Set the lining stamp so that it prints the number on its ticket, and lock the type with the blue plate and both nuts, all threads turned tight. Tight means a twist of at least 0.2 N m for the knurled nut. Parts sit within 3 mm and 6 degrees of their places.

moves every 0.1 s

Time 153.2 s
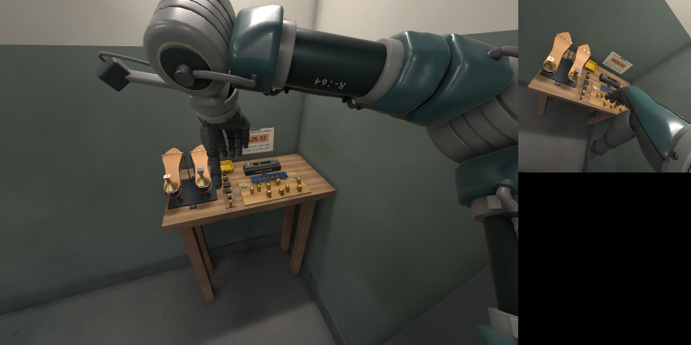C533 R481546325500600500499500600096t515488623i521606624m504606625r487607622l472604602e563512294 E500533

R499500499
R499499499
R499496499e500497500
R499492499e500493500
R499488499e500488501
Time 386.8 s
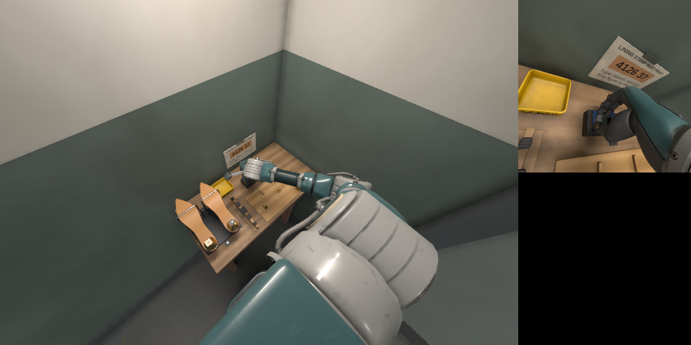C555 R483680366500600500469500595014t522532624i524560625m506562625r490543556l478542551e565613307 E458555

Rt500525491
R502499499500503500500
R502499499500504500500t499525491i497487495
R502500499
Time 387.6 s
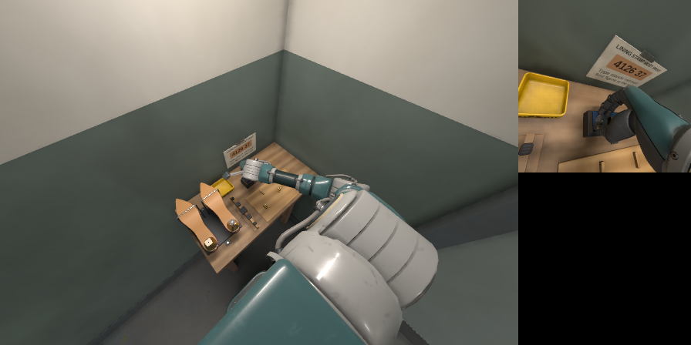C555 R483680366499600500474500597015t519531624i523560625m506562626r490543556l478542551e564614306 E458555

Rt498525490
hold
hold
hold
Rt497525490
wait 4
Rt496525490i498489496
hold
hold
R500499499500500500500
hold
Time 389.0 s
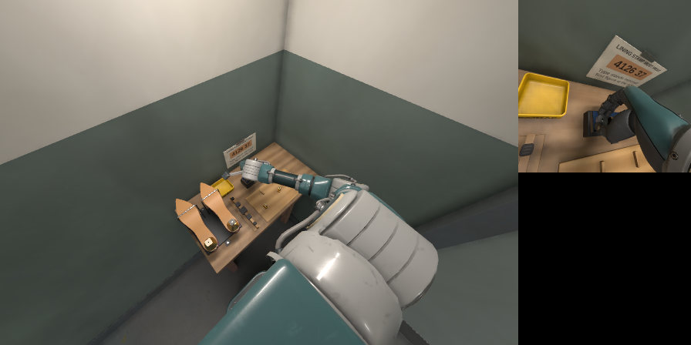C555 R482680366499600500475500597015t517531624i523560625m506563626r490543556l478542551e564614306 E458555

hold
Rt496524490m500484493
R500499499
hold
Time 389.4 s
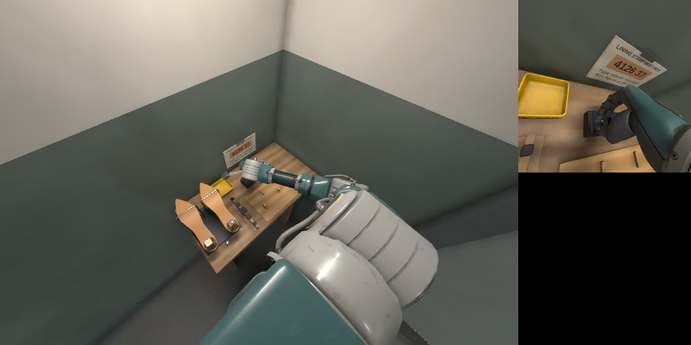C555 R482679366499600500475500597015t517531624i523560625m507562626r490543556l478542551e563614306 E458555

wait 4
Rt495525490i499491496m498485493
hold
Rt496520493i499493497m499488494
Rt499508498i499497499m500495498
Rt501499500i500501500m501500500
Rt501499500i500501500m501501500
Rt500499500i500502500m501502500
Rt499498500i500502501m500502500
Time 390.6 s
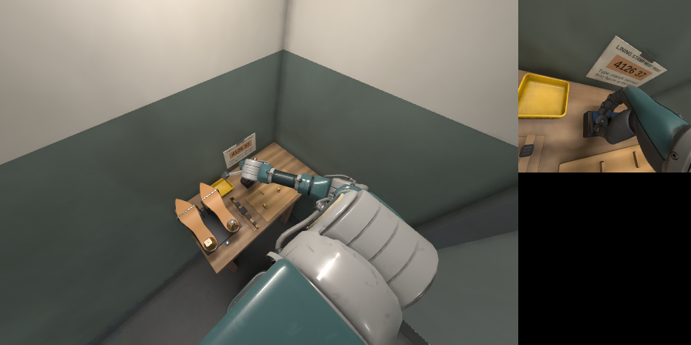C555 R482679366500600500475500597020t517528624i523561624m507565626r490543556l478542551e563614306 E458555

Rt499495500i500505501m500506500r500500501l500500501
Rt498492499i500509500m500508499r500499504l500498504
Rt499495500i500508500m500505499l500499503
Rt499498500m499502499r500498506l501498505
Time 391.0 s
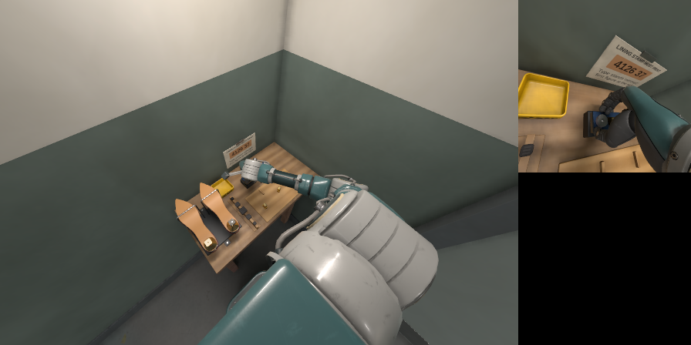C555 R482679366500600500475500597034t516522624i523570625m507572625r490542559l478541554e563614306 E458555

Rm499500500r500500504l500500503
Rr500500503l500500502
Rr500500502l500500502
Rr500500502
Rr500500502
Rl501500501
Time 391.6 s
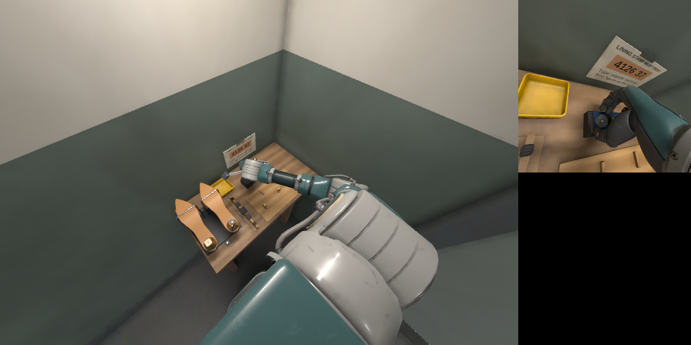C555 R482679366500600500475500597035t515522624i523571625m506572625r490541566l478540559e563614306 E458555

Rr500499501
hold
Rl500499501
R500499499500498500500i500501500
R501499499500483499500
R503499499500465499500
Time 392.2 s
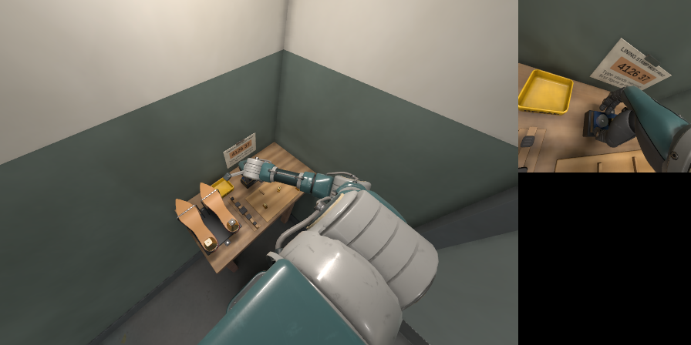C555 R482679366501600500460500592035t515522624i523572625m506572625r490540566l478539560e565613308 E458555

R503499499500456500500
R502499499500455501500
R500499499500461501500
R500498500500467500500
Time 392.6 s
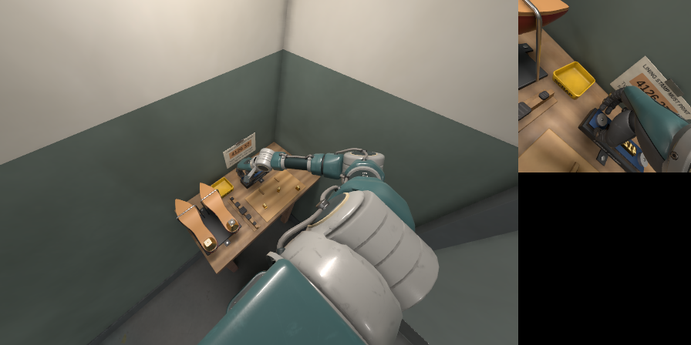C555 R482680365501600500416501554035t515522624i523572625m506572625r490540566l478539560e570597318 E458555

R500498499500471500500
R501498499500472500500
R501499499500472500500
R499499498500470501500
